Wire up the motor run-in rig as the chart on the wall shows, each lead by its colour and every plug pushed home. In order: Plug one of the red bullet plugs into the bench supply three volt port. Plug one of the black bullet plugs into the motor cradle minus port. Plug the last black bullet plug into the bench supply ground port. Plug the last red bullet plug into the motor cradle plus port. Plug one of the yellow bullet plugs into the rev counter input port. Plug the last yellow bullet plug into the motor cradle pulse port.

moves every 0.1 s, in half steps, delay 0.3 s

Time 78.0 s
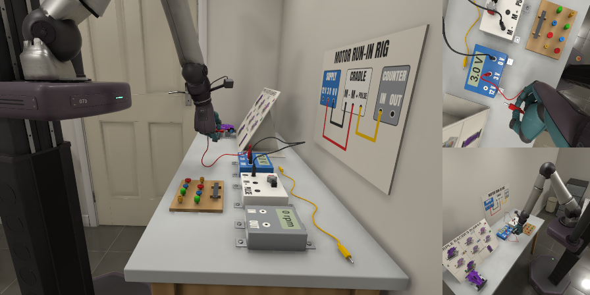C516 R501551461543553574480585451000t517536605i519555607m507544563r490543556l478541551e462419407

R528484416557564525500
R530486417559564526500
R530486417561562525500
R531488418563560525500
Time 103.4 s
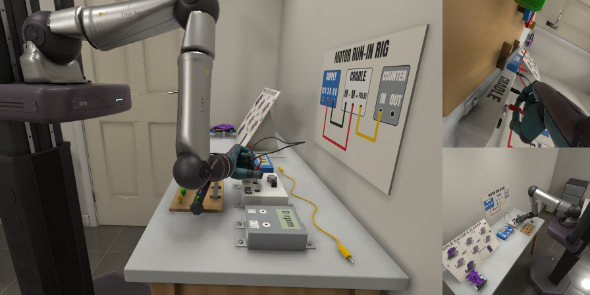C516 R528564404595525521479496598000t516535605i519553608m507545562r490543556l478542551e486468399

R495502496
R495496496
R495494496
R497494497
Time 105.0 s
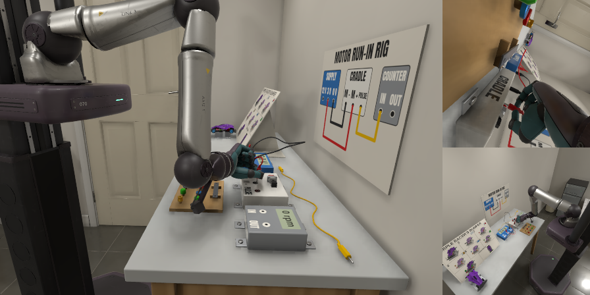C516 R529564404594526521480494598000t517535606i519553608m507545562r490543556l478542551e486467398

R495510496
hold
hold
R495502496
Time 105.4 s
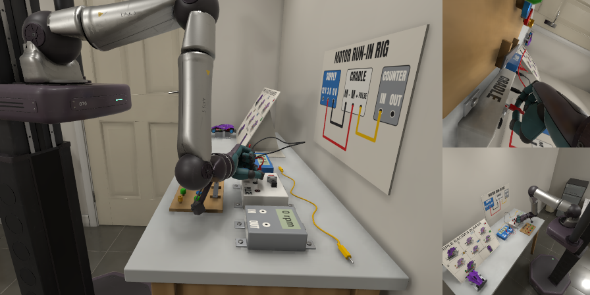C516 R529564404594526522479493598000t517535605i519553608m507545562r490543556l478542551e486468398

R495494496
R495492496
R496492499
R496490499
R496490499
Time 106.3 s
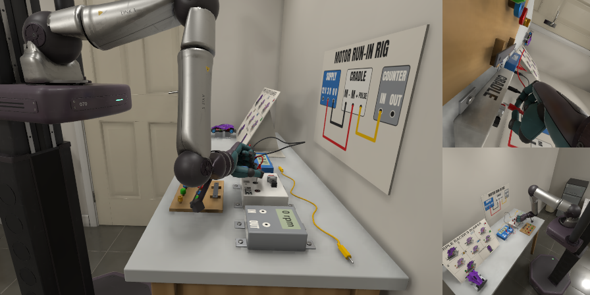C516 R529562404594527521480493598000t518535606i519553608m507545562r490543556l478542551e486466398

hold
R496502501494500494500
R493506502487500489500e503510516
R493510502
R496512501492500493500
R495512496
R494512492
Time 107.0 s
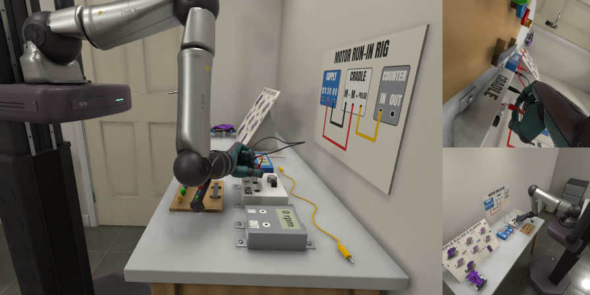C516 R528563404595524520480498598000t518535606i519553608m507545562r490543556l478542551e486467400

R494510492
hold
hold
hold
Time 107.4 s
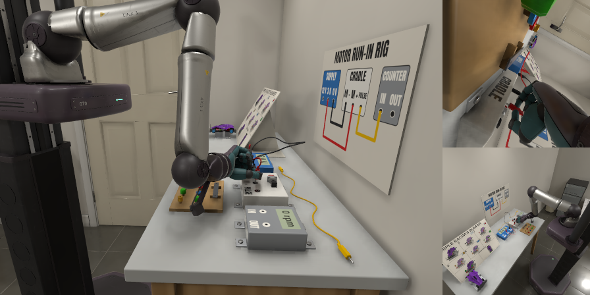C516 R528564404595522520479501598000t519535606i519553607m507545562r490543556l478542551e486468400

R497506495
R499508496
R499512496
R497516495
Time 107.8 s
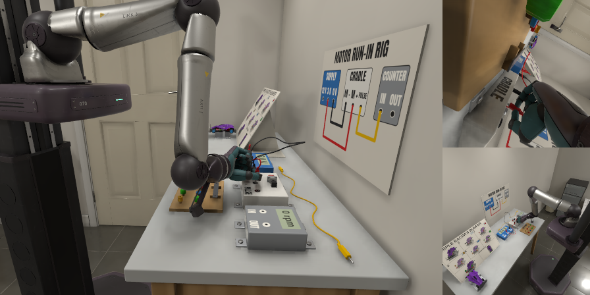C516 R528565404595522520479501598000t519535606i519553607m507545562r490543556l478542551e486469400

R497518495
R497520495
R497522495t502517490i504482488
R497522495
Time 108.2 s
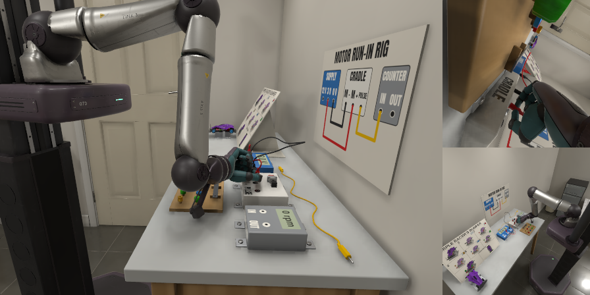C516 R528565404595522520479501598000t518535606i519553607m507545562r490543556l478542551e486470400

hold
R500510494
Rt503515492i505481485
hold
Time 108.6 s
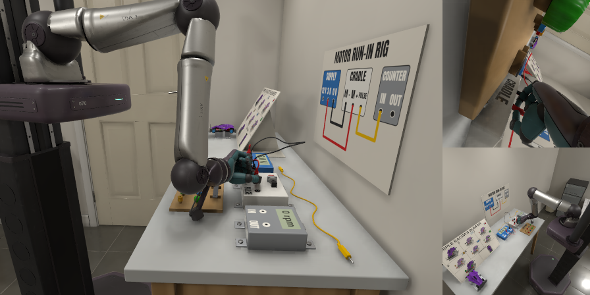C516 R528568404595523520479501598000t517536605i519554608m507545562r490543556l478542551e487472399

hold
R499500497
R498496499
R498494499
R499492497
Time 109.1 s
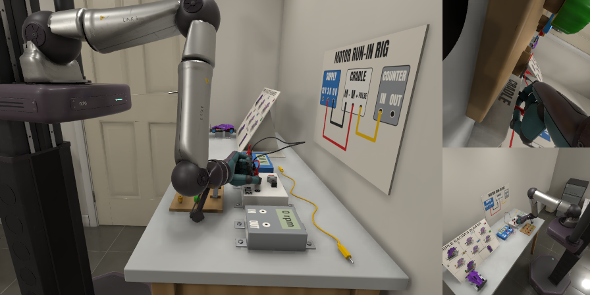C516 R528568403595522520479501598000t516536604i519555609m507545562r490543556l478542551e487472399

R499494497500500500500
hold
hold
R499496497t502515493i505480484
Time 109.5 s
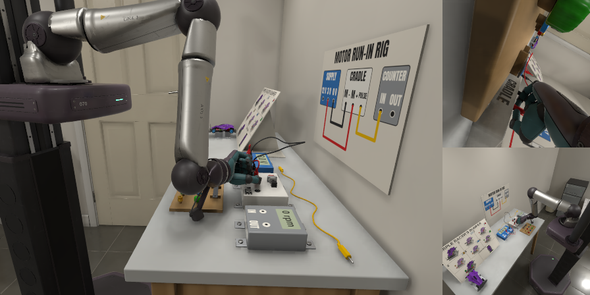C516 R528567404595523520480501598000t518536604i519554609m507545562r490543556l478542551e487471399

R499494497
hold
hold
hold
hold
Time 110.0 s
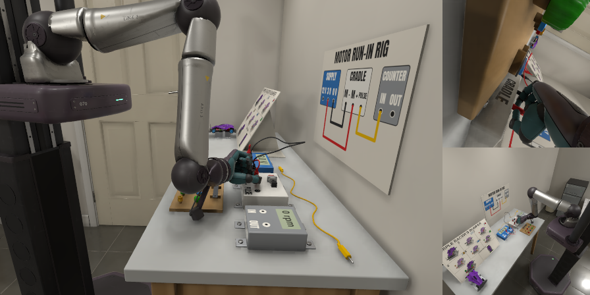C516 R528567404595523520480501598000t518536605i519554608m507545562r490543556l478542551e487470400

R498496499
hold
hold
R499500497
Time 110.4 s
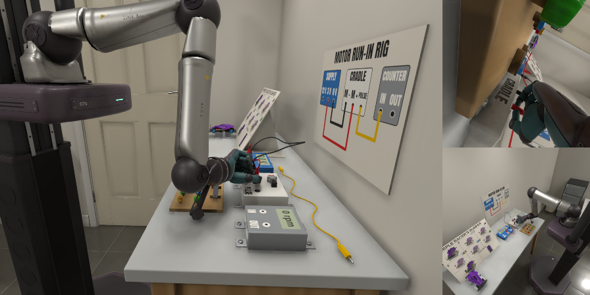C516 R528567404595523520480501598000t518536605i519554608m507545562r490543556l478542551e486470400

R499502497
hold
Rt501515493i505480483
hold
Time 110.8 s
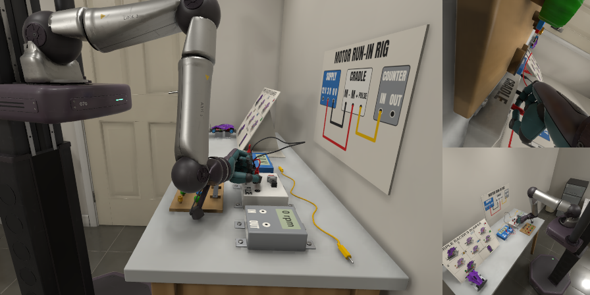C516 R528567404595523520480501598000t518536605i519554608m507545562r490543556l478542551e486470400

R497502497
hold
hold
R499504497
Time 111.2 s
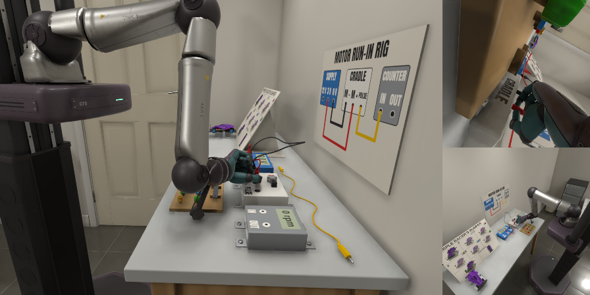C516 R528567404595523520480501598000t517536605i519554608m507545562r490543556l478542551e487470400

R499506497
hold
hold
hold
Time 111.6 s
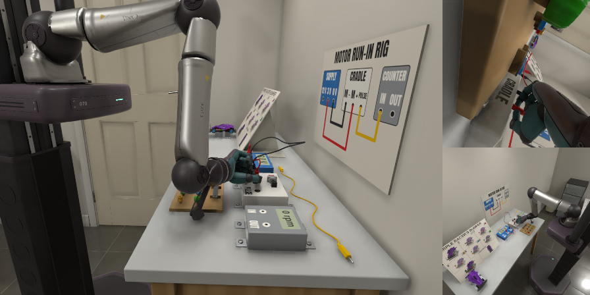C516 R528567404595523520480501598000t517536605i519554608m507545562r490543556l478542551e487471399

hold
R498500499t501507497i503488492
R498498499t501500500i500499500
R498496499t500498500i500502500
Rt500495501i500503499
Rt499491501i499510499m500499503r500499502l500499501
Rt500491501i499510499m500499507r500496504l501497503
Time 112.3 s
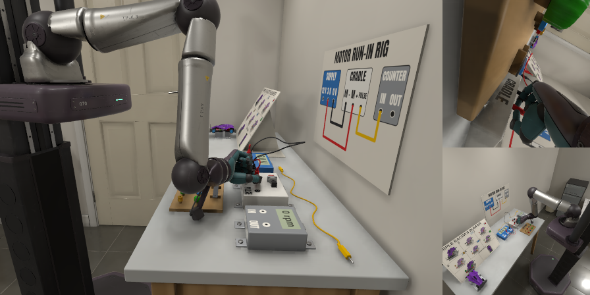C516 R528567404595523519480501598000t517535605i518556609m507545562r490543556l478542551e487470400

R496494501t501497501i499506500m500498507r500499505l500499504
R494490498498500499500t501502501m499500506r500499503l500499503
R494484498496500499500i500499500m499500505r500501504l500501504
R495480496494500498500
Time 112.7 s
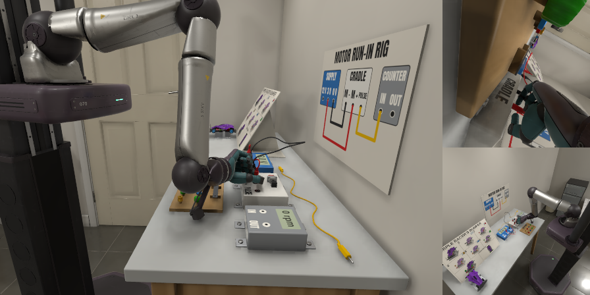C516 R528567404595523520480501598014t516526606i518566608m507544567r490541559l478540553e487470400

R495480496r500501503
R495482496496500499500m500500501r500500502l500500501
hold
Rl500499501
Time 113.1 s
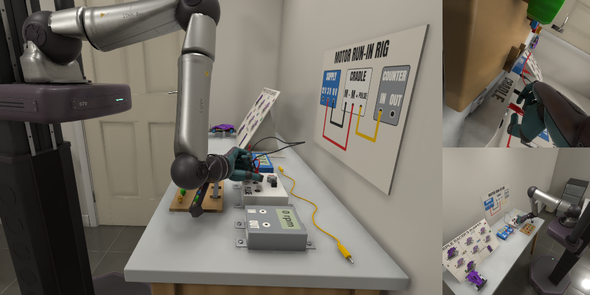C516 R527564403595523519480503598011t517529607i517566608m506543573r490542563l478540557e486467401

Rr500499501
hold
Rl501500501
Rr500499501
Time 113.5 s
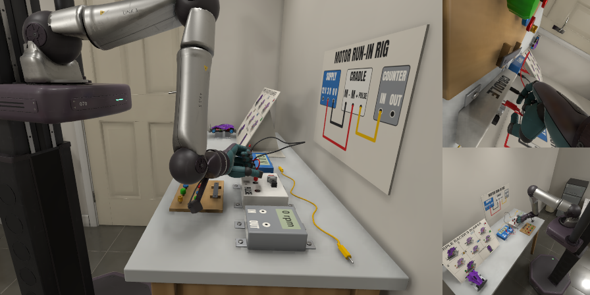C516 R527563403595523519480504598010t517529607i517566608m506543574r490541565l478539559e486466401

R498498499t501505500i501495500
hold
Ri500495500
Ri500495500
Ri501495500
Rt500501500i501494500
Rt500503500i501494500
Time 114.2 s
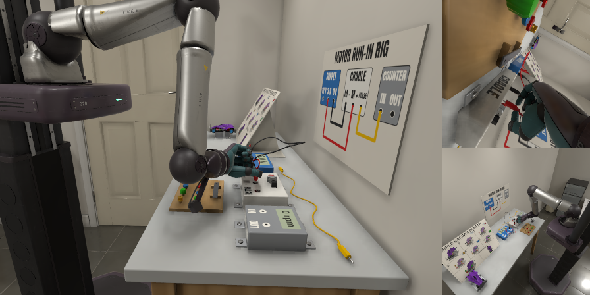C516 R527563403596523519480504598003t518534607i518560608m506543574r490540566l479540559e486466401

Rt500502498i500497498
Rt501510494i502491493m500501498r500500498l500500498
Rt502517489i503485488m500500497r500500497
Rt502519488i503482487m500500497r500500497l501500497
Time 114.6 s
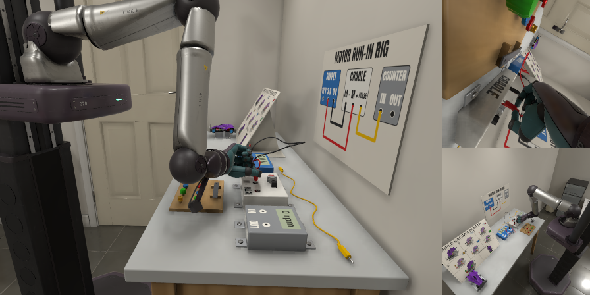C516 R527563403596523519480504598000t518534607i519556609m506543574r490540566l479540559e486466401

Rt502518489i503482488m500500497r500500497
Rm500500497r500500497l501500498
Rt503518489m500500497r500500497l500500498
Rm500500497r500500497l500500498
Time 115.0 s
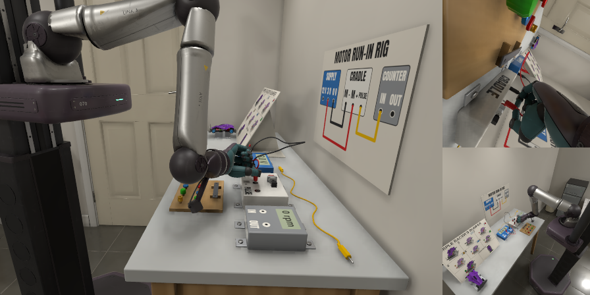C516 R527563403596523519480504598000t518536605i519554607m506543571r490540563l479540557e486466401

hold
Rt503519488m500500497r500501497l500501498
hold
hold
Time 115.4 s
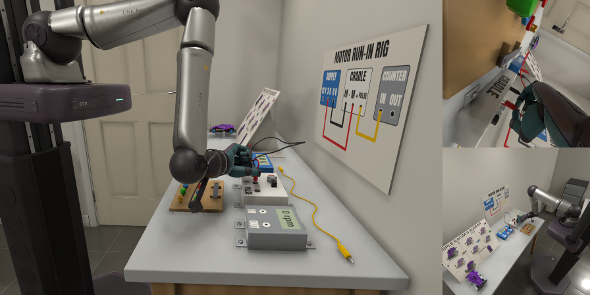C516 R527563403596523519480504598000t518537606i519554607m506544566r491540559l479540554e486466401

Ri504482488m500501498r499501499l500501498
hold
hold
Rm500501500r500502499
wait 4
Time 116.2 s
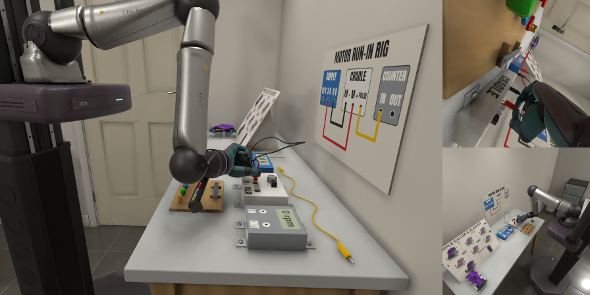C516 R527563403596523519480504598000t518537606i519554607m506545563r490543556l478542551e486466401

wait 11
R497502497
R497504495
R496508494
R496512494
R497516495
R497518495
R497520497
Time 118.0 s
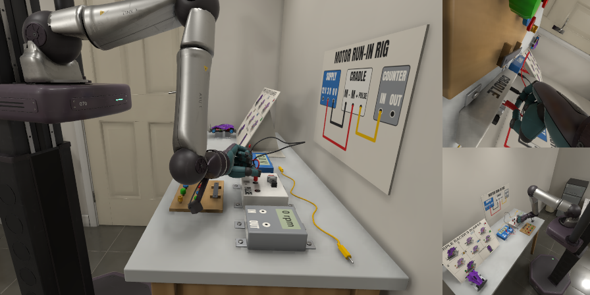C516 R527563403596522519479504598000t517537606i519554607m506545563r490543556l478542551e486466401

R495520496
hold
hold
R497512495
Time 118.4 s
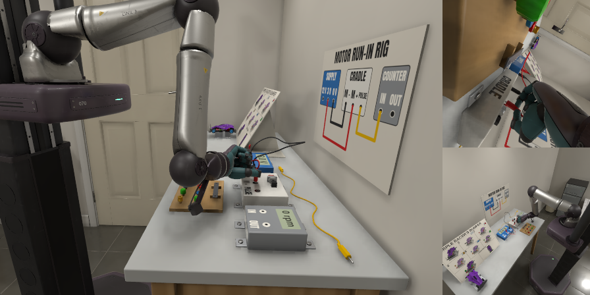C516 R527564403596522519479504598000t514537605i519554608m506545563r490543556l478542551e486467400

hold
hold
R499500497
R499496497
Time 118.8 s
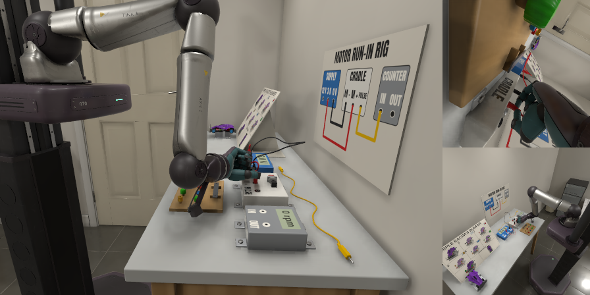C516 R527565403595523519479504598000t515537605i519555608m506545563r490543556l478542551e486468400

R499494497
R499494497
R499494497
hold
hold
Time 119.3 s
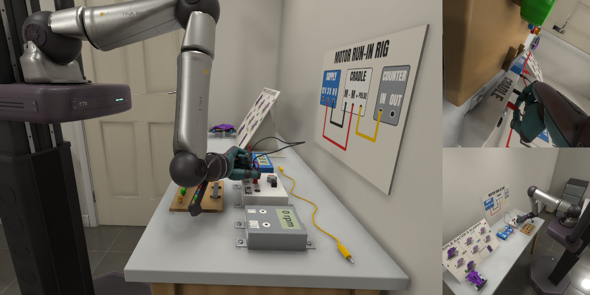C516 R527565403595523519480504598000t516537605i519554608m506545563r490543556l478542551e486467401

R499498497t503517490i503484489l500500501
R498500499t502508496i501494495m500500503r500499502l501499503
Rt501496501i499507499m500499506r500498507l501498507
R498500499t501492501i498511500m500497507r500498505l500499504
Rt501491501i498511500m500499504l500499502
R494500498t500493501m500500502r500500502l500500502
R477492494t500497500i500502500m500501505
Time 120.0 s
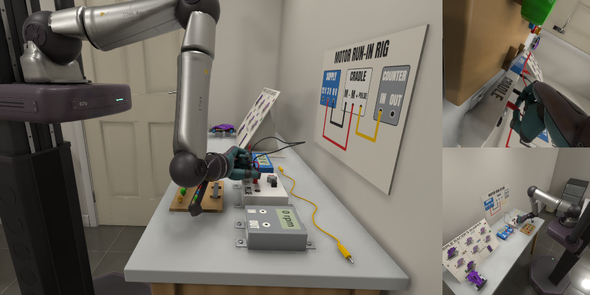C516 R527565403596523519480504598001t517535606i518558607m506544567r490541561l479540556e486467401

R458482488501502503500m500500504r500500502l500500502
R448464472504504514500i500499500m500500503r500500502l500500502
R456454454511510531500t500501500r500500502
R489462437517516552500
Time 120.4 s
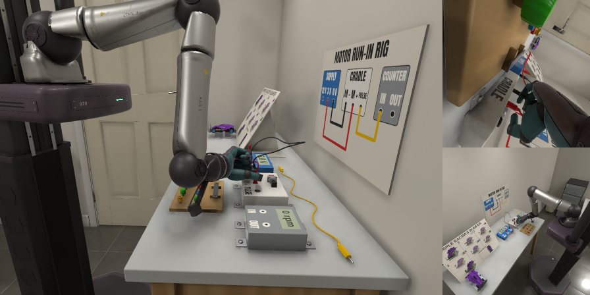C516 R525564403596523519480504598013t517527606i517567607m506544573r490541563l479540558e486467400

R525480426522524568500e483442494
R550496420524532575500
R561502417523538577500
R563504418524544575500
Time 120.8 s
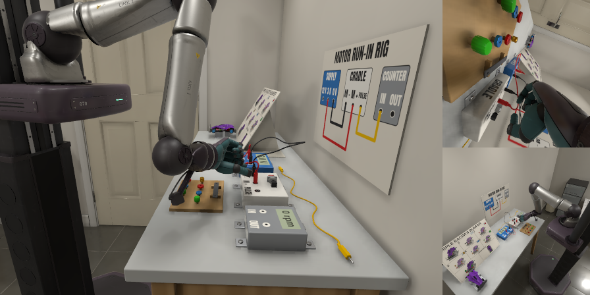C516 R520559395590541515486495599012t517528606i517566607m506543574r490541565l478540560e483457398

R564504416522550573500
R566506416522556568500
R566506416521560564500
R566508416520566559500
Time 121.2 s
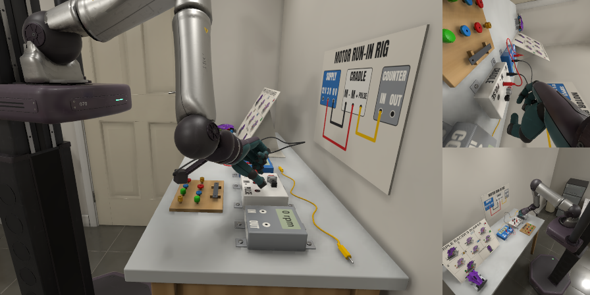C516 R529561381566575506513481597012t517528606i517566607m506543574r490541565l478540560e482453397

R564510414520570555500
R564512414519574551500
R565512412519576544500
R565514412522580537500
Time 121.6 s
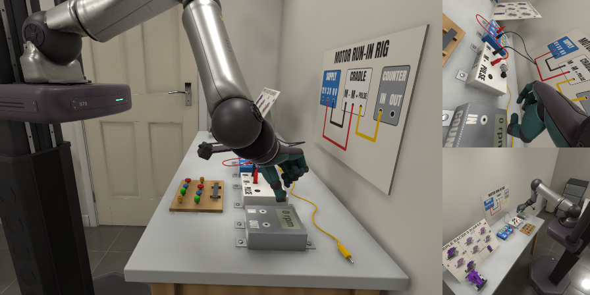C516 R540563366534594499553482583012t517528606i517566607m506543574r490541565l478540560e483456394

R564514409522582530500
R561520413522582524500
R555526417519578519500
R542536438515560511500
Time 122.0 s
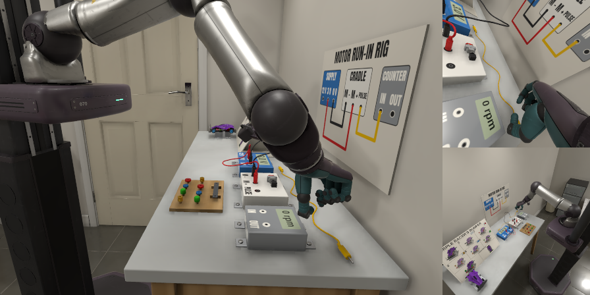C516 R550566351508600501586492550012t517528606i517566607m506543574r490541565l478540560e484464390

R526540460511540506500
R511532480506520502500
R503520492
hold
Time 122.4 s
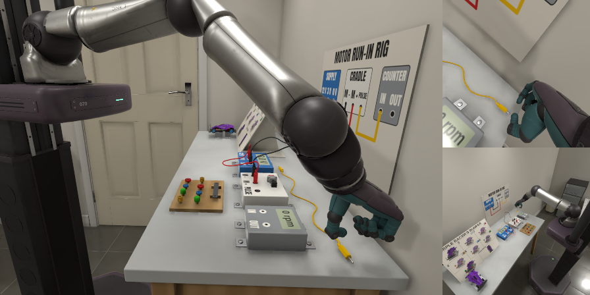C516 R559570339499599511599500511012t517528606i517566607m506543574r490541565l478540560e484474384

hold
hold
hold
hold
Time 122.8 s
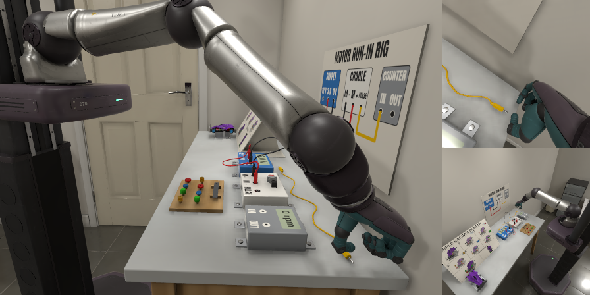C516 R560574337499599512600500505012t517528606i517566607m506543574r490541565l478540560e484477383

R498504506
R496510513
R494518525500502500500
R494524532
R494528532
R495532528
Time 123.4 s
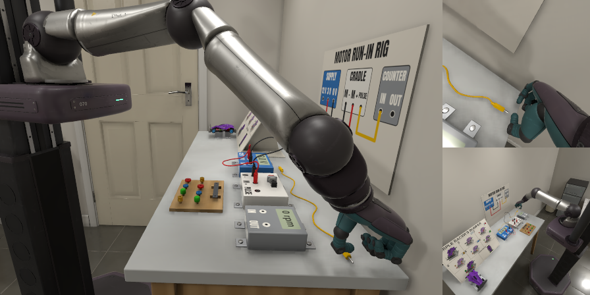C516 R560575339499599512600500505012t517528606i517566607m506543574r490541565l478540560e485477385

R496530518
R496526511
R496516505
hold
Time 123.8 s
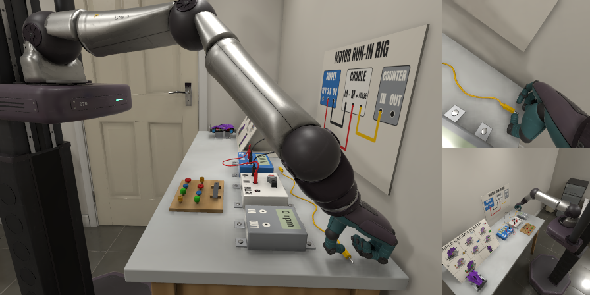C516 R559580344499599512600500504012t517528606i517566607m506543574r490541565l478540560e485478387

hold
R499498504t500504500i500495500
R498496506
R498496506
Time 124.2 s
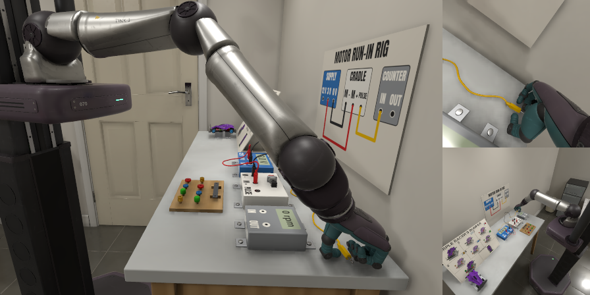C516 R559583345499599512600500504012t517528606i517566607m506543574r490541565l478540560e485480387

R499496504t500502500i500495500
Rt500502500
Rt500502500i500495500
Rt500503500i501495500
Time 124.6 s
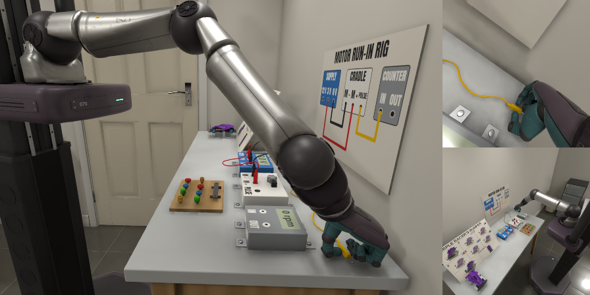C516 R559583345499599512600500504005t517532606i518561608m506543574r490541565l478540560e486479388

Rt500503500i501495500
Rt501501498i501497498
Rt501502498i501497497m500500498r500500499l501500499
Rt501504497i501495497r500500498l501500498
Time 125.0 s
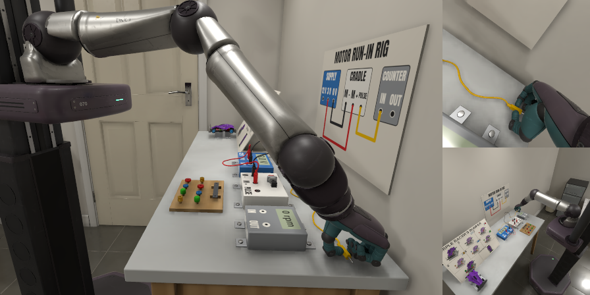C516 R559582345499599512600500504001t517534607i519557609m506543574r490541565l478540560e486479388

Rt500504499i500496499m500500497
Rt500505499r500500498l500500498
Rt500505498i500495498m500500498
R496498499t500507497i501494497r500500498l500500498
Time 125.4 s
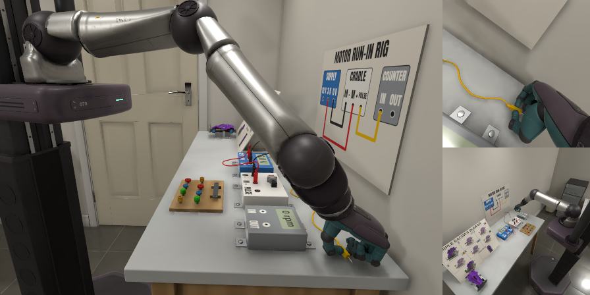C516 R559582345499599512600500504000t518535606i519555607m506543572r490541564l479540558e486479388

R496492499i501493497m500500498
R498480499
R498466499t501508496i502492495
R497452501t501510496i502491495m500500499r500501499
R497440501
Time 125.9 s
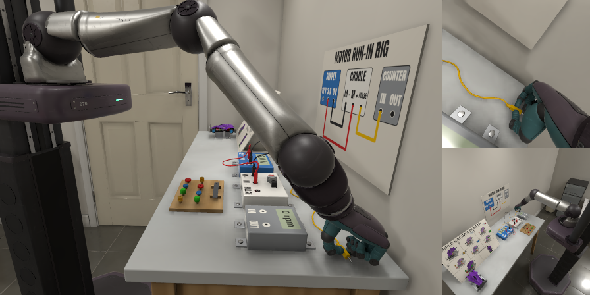C516 R559582345499599512600500504000t517535606i519555608m506544569r490540562l479540556e486478388

R497440501t501511495i502490494l500501499
R500446500t501511494i502489493m500500499r499500499
R498462499i500488492l500501499
R498476499t502512493l500500499
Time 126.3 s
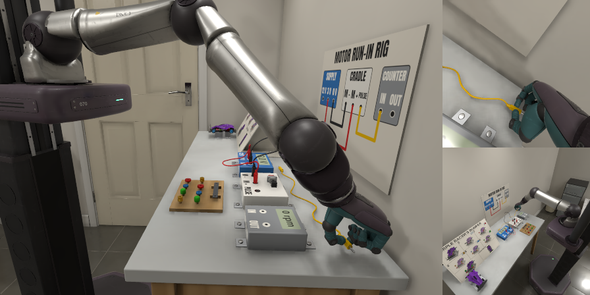C516 R559574346500599512600500504000t518536607i520555609m506544568r490541561l479540556e485471390

hold
Rt502514492i503487491m500501499r500501499
R498496499
hold
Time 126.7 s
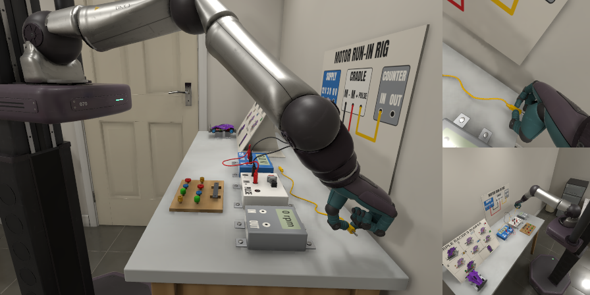C516 R559568345499599512600500504000t518536607i518555609m506544567r490541560l478541554e485468391

Rt502515491i503486491m500500499r500500499l501500499
Rt502516490i503485490
hold
R499492496498500499500
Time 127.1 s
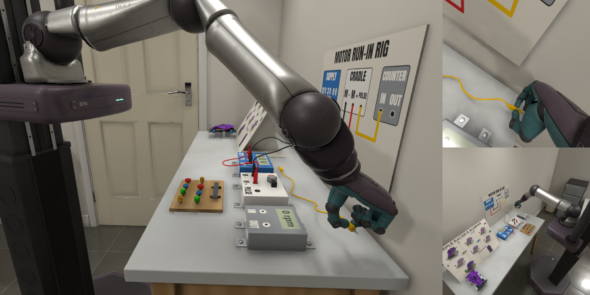C516 R559568345499599512600500504000t518536607i519555608m506544567r490542559l478540554e485468391

R501482485497500497500t502517489i503484488m500500499r500501499l500501499
R504464470495500496500
R507448454493500496500t503519488i504483487m500500498r500501498l500501499
R508434444491500495500
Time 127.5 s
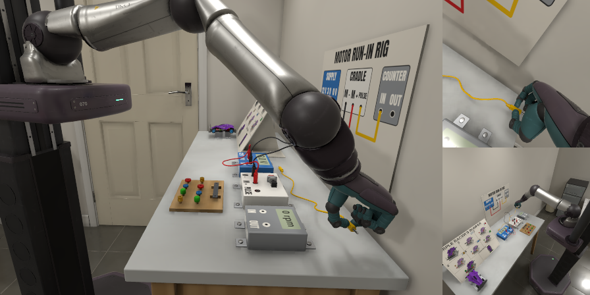C516 R559567345500599512600500504000t518536607i519555608m506544566r490542558l479540553e485468391

R510426438490498492500i504482487l500500499
R511420436488498492500t503520487i504481486m500501499
R510418438488498492500
R507414439488500492500
